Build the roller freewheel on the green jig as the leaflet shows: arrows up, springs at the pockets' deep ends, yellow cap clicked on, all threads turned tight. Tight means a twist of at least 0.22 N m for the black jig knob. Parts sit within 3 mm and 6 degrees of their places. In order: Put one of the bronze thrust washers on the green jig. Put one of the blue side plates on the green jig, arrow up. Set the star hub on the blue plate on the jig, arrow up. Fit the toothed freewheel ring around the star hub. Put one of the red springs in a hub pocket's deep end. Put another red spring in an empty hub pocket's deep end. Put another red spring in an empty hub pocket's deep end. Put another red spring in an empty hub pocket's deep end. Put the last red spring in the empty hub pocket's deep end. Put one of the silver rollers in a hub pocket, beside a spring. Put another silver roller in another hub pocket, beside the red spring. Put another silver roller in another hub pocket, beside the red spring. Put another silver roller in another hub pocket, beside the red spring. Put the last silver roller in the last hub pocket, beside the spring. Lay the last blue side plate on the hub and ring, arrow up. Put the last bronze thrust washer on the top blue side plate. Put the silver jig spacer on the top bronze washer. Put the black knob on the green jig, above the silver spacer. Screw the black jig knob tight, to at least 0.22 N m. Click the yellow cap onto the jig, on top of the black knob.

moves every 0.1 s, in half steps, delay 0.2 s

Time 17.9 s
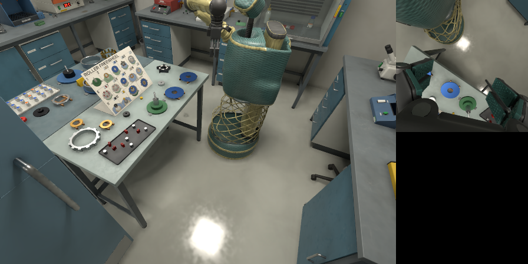C547 R531628529500600501489501401112e498591642

hold
B500500502
B500500507
B500500513
B500500520
B500500527
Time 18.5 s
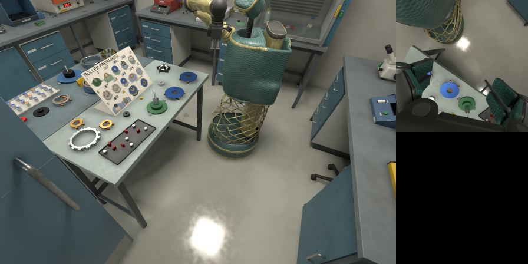C547 R532628528501600501490501400112e497591642

R502500499 B500500533
B500500539
B500500545
B500500551
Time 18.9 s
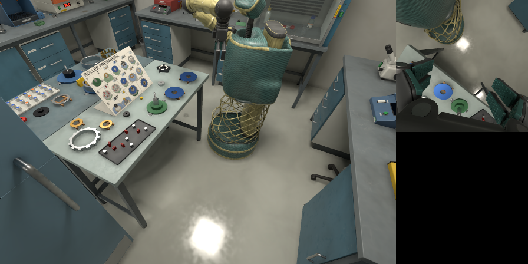C547 R539628521500600501499501400112e495591633

R501500497 B500500556
B500500560
B500500565
B500500570
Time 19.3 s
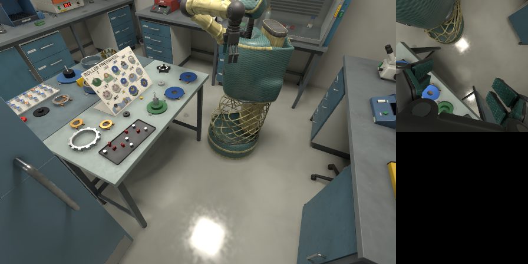C547 R554628511500600501515501401112e492591615

B500500573
B500500577
B500500580
B500500581
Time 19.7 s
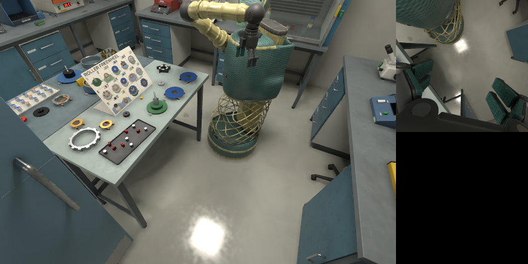C547 R575628501500600501536501407112e493591590

B500500583
B500500584
B500500584
B500500585
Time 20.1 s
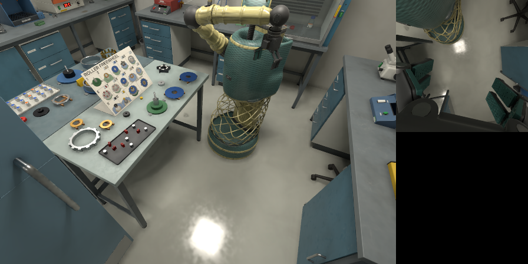C547 R602628496500600501558501418112e501591562

B500500584
B500500583
B500500581
B500500579
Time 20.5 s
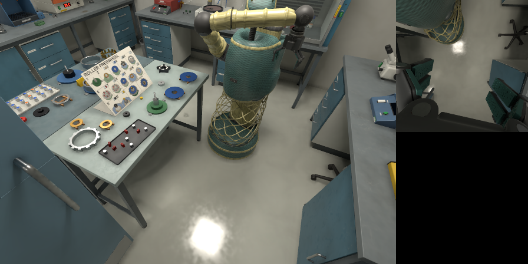C547 R631628497500600501577501436112e515591535

B500500577
B500500574
B500500571
B500500566
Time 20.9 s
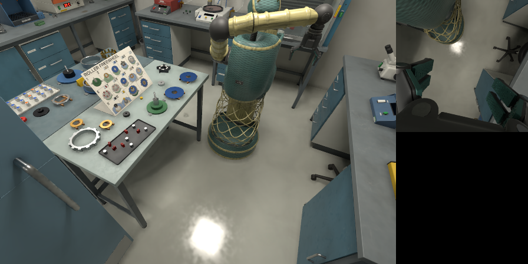C547 R656628505499600501590501456112e535591515

B500500561
B500500557
B500500552
B500500547
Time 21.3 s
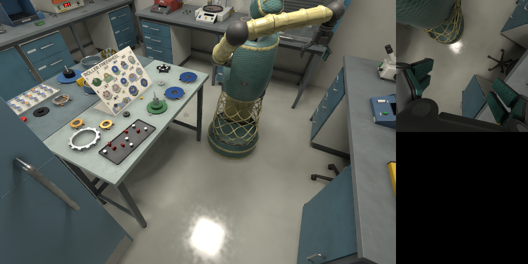C547 R675628516499600501597501474112e555591501

B500500540
B500500534
B500500528
R497500499 B500500521
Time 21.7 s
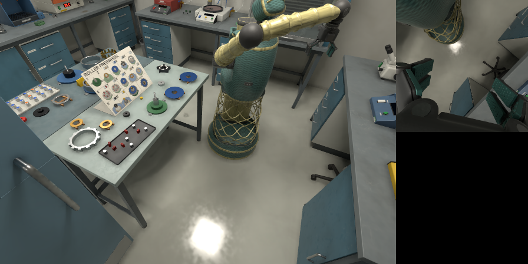C547 R686628526499600500599501487112e571591495

B500500515
B500500508
B501500502
B504500499
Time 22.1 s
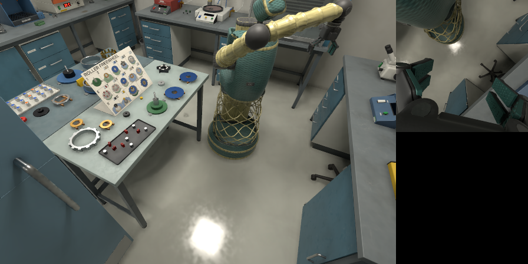C547 R691628530499600500600501493112e578591492

B510500498
B516500497
B521500496
B526500496
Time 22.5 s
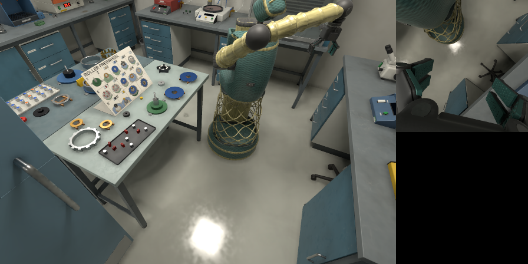C547 R690628526499600500600501493112e578591488

B532500495
B537500494
B542500493
B546500492
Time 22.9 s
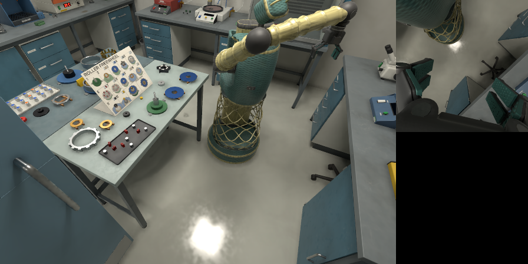C547 R688628511499600500600501491112e575591475

B551500492
B555500491
B558499490
B561499490
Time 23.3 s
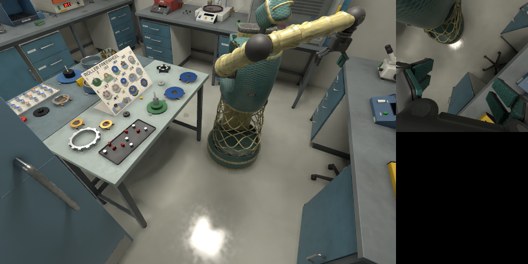C547 R685628491499600500599501490112e572591460

B564499491
B568499491
B569499490
B571499490
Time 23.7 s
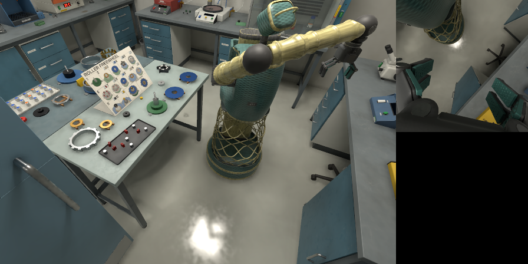C547 R679628462499600500599501486112e565591435

B572499490
B573499489
B574499489
B575499489
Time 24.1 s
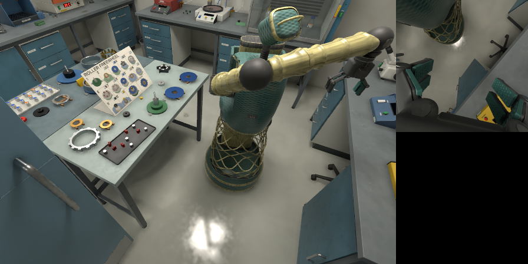C547 R670628424499600501598501483112e555591398

B573499489
B572499490
B572500490
R499500498 B570500490
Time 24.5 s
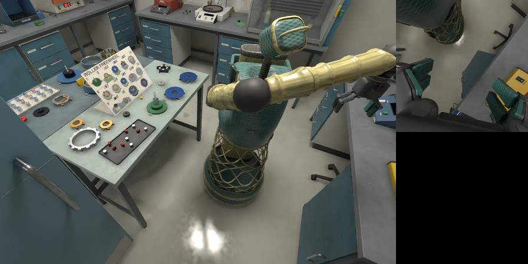C547 R661628390499600501598501479112e545591368

B568499488
B565499488
B563499491
B559500492
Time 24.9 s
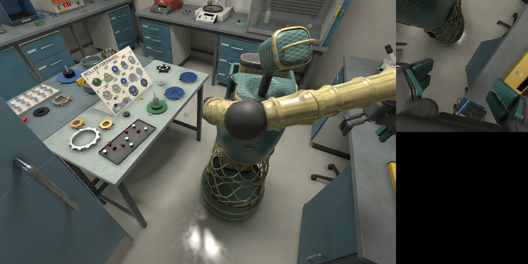C547 R653628362499600501597501476112e537591347

B556500492
B552500491
B548500492
B543500493
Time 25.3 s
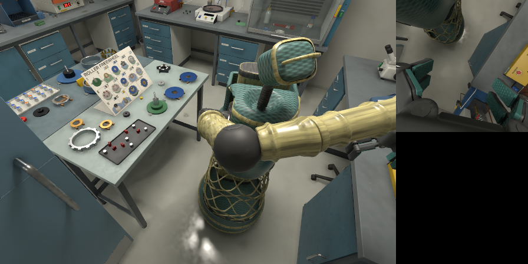C547 R644628336499600501597501474112e528591323

B539500493
B534500494
B528500495
B523500496
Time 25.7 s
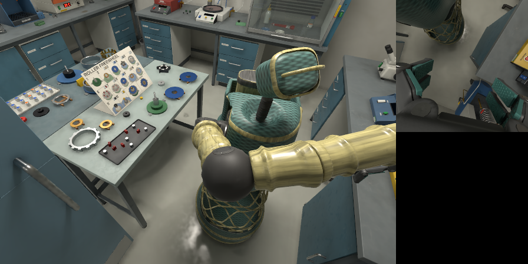C547 R637628317499600501596501472112e520591306

B517500497
B512500498
B507500499
hold
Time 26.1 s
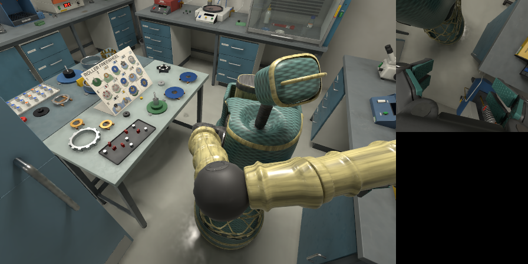C547 R634628308499600501596501471112e516591296

hold
hold
hold
hold
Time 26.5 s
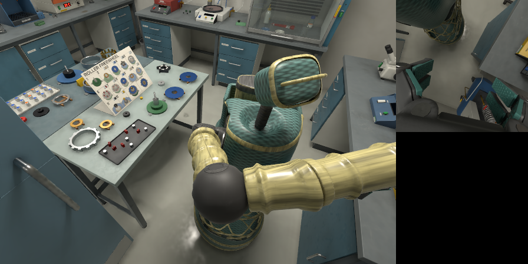C547 R633628307499600501596501471112e515591295

hold
hold
B501500497
B501500491
B502500483
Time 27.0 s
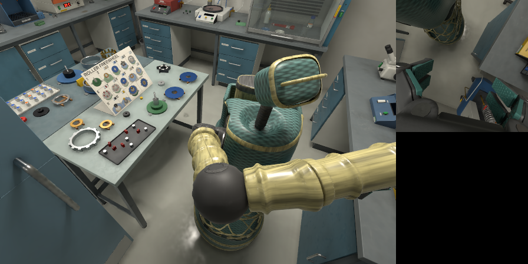C547 R633628307499600501596501471112e515591295

B503500477
B504500471
R499500498 B505500464
B506500457
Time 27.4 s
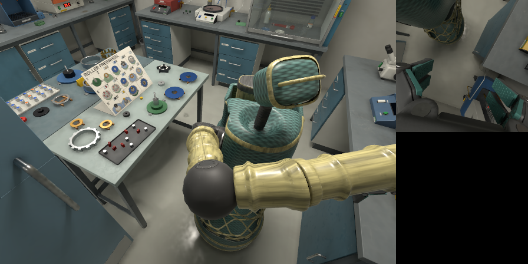C547 R628628302499600501594501466112e511591297

B506500452
R498500501 B507500447
B508500442
B509500437
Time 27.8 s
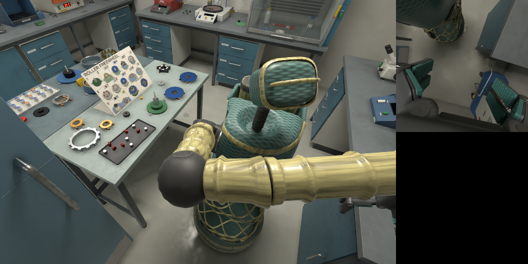C547 R613628293499600501588501453112e497591303

B509499433
B510499428
B510499425
B510499423
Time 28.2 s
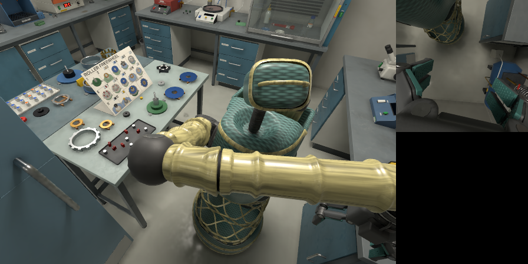C547 R591628284500600501578501437112e479591315

B511499420
B511499418
R498500501 B511499417
B512499417
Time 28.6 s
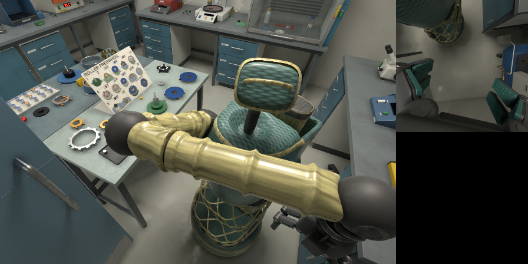C547 R557628278500600501558501418112e456591341

B512499416
B511499415
B511499416
B511499418
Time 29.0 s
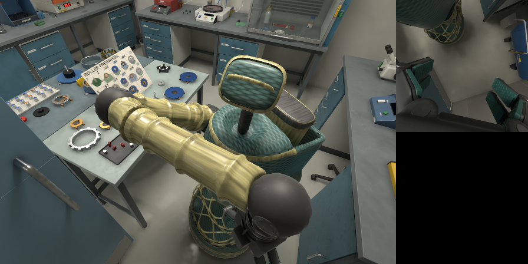C547 R528628281500600501538501408112e446591361

B511499420
B511499423
B510499426
B509499428
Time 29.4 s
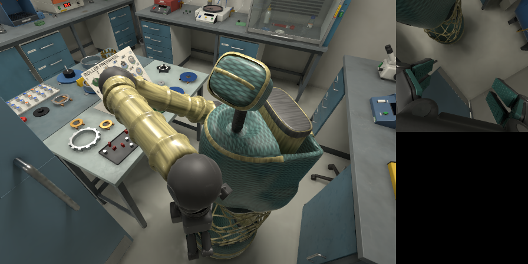C547 R496628292500600501512501401112e437592396

B509499431
B509499436
B508499442
B507499447
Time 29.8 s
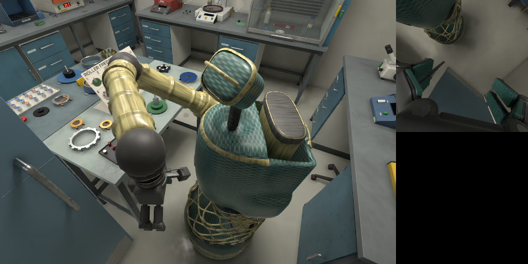C547 R476628305501600501493501400112e438592415

B507499452
B506499457
R499500498 B505499463
B504499469
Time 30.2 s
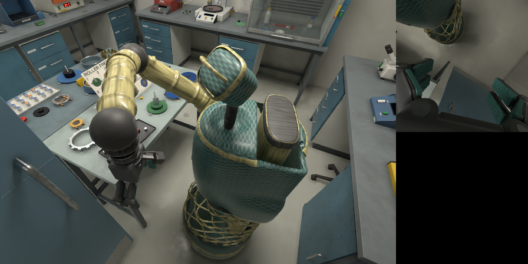C547 R461628319501600501477501403112e441592434

B503499476
B502500482
R502500499 B501500489
B500500494
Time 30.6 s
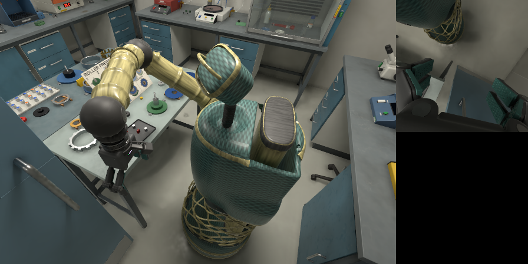C547 R454628327501600501468501405112e445591446

B500500489
B500500474
R499498503 B500500456
B500500443
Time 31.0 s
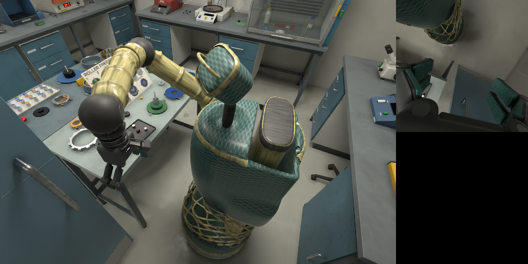C547 R452628330501600501466501406112e446591447

B500500437
R500500500 B500500439
B500500447
B500500460
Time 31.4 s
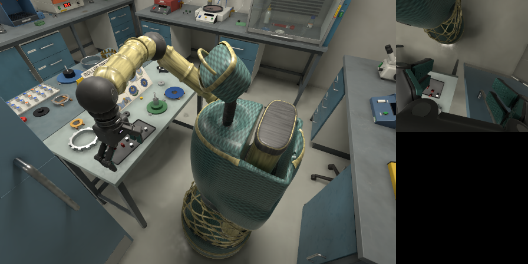C547 R443628350501600500448501414112e460591467

B500499477
hold
R500500496
hold
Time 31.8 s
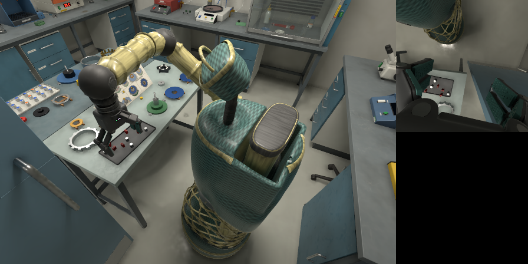C547 R440628358501600500442501419112e467591474

hold
hold
hold
R493506509497502503500 B500500500
R487514522492504507500
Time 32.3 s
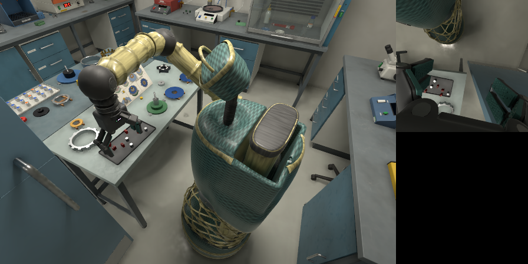C547 R440628358501600500442501419112e467591473

R475526542483506513500
R467536553479506519500
R459540562476508522500
R456542566475510524500
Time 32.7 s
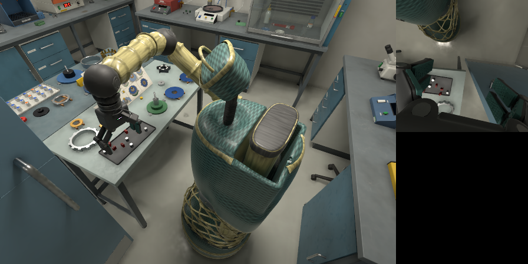C547 R437631362495600494440493421112e467594481

R455544568475510524500
R456544570476510526500
R455544568476510526500
R457544568476512526500
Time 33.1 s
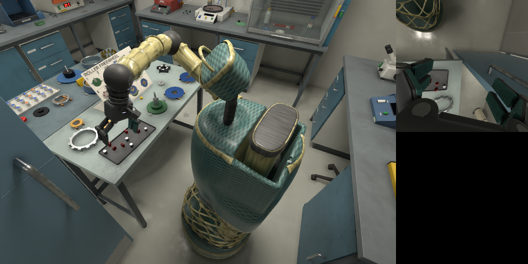C547 R428641376477595477438468428112e472605504

R455544568476512526500
R455542568476512528500e542578589
R456542570478512527500e542584583
R456544570478510527500
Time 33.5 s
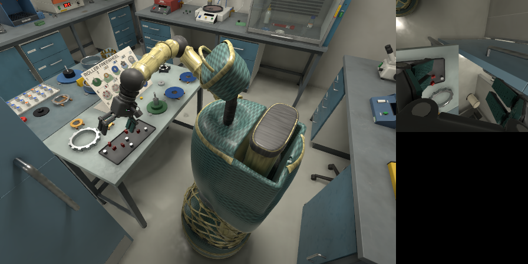C547 R417652393454580462442441444112e482624530

R458542565480510527500
R461540562481512524500
R467532553484510521500e535582547
R473526542487508518500
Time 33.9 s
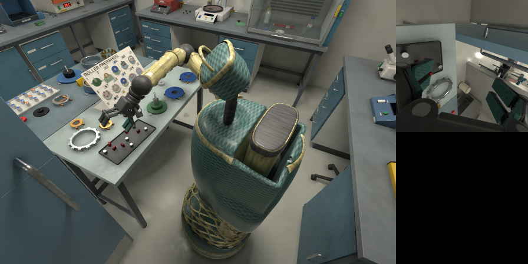C547 R409660406438565455451424457112e490638542

R481518529490506514500
R489512517495504508500
R495506508497502503500
hold
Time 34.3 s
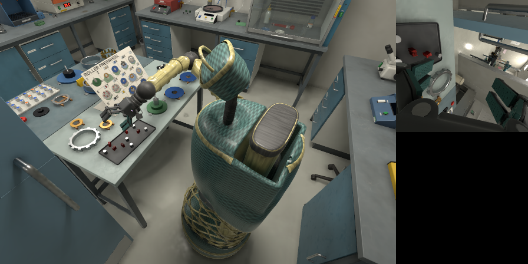C547 R403666416428551454460414468112e496653550

hold
hold
hold
hold
R497498499501500502500
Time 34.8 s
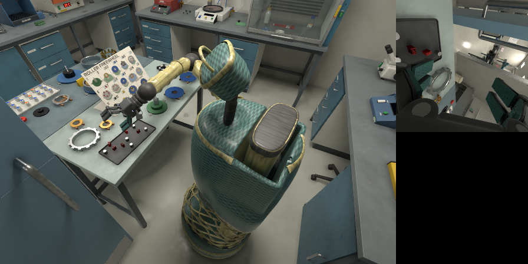C547 R402667417426549454461413470112e497655551

R492494497499500503500e500492500
R483490496496502506500e499482496
R476486492493502509500e498476494
R470484490491502510500e498470494
R466478489490500512500e496466491
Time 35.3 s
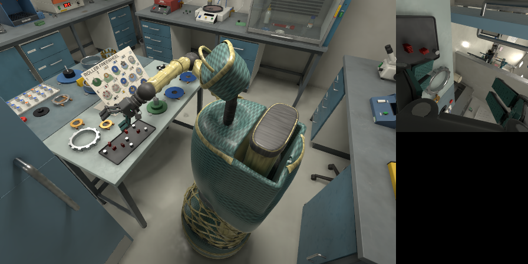C547 R400666416425547453463412471112e497653551

R461474487489498515500e498456490
R461474487489496515500e499448487
R462476484490492514500e501442485
R465478486493488515500e502438482
